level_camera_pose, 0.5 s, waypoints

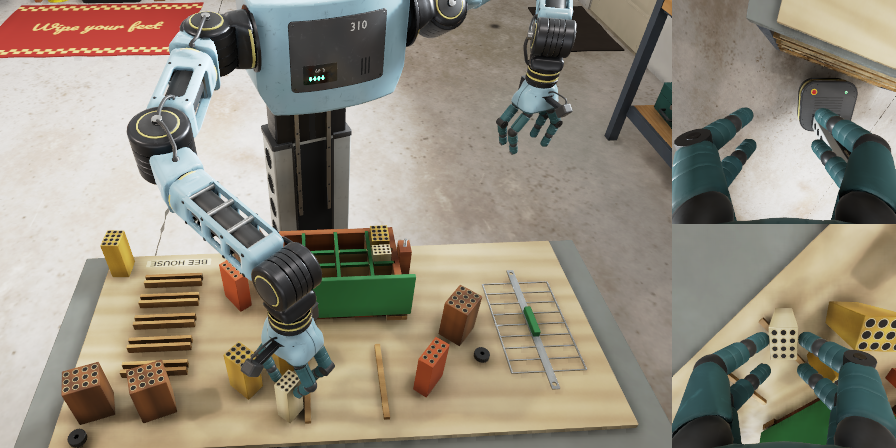R -60 734 468, 0 100 0, -80 0 60, 27, tips 19 -22 131, 19 22 131, -19 22 131, -19 -22 130. L 395 643 971, 0 100 0, -93 0 -36, 59, tips 19 38 131, 19 -38 131, -19 -38 131, -19 38 131. Base. Camera 1681, 0 67 74, 100 0 0
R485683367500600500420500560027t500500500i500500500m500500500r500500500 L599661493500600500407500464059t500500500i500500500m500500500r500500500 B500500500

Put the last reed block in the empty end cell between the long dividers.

R485681367500600500420500560005t500521491i500467485m500468485r500532486 L599661493500600500407500464060i500499500m500499500
